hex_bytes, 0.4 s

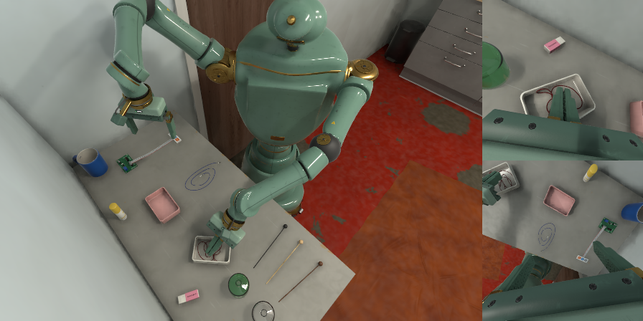R -260 573 508, 0 100 0, -99 0 15, 110. L -96 837 234, -53 70 -48, -76 -14 63, 2. Camera 876, 0 82 57, 100 0 0

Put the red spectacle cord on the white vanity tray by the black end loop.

8008008008008008000007E680481A8127EB7E8FFB
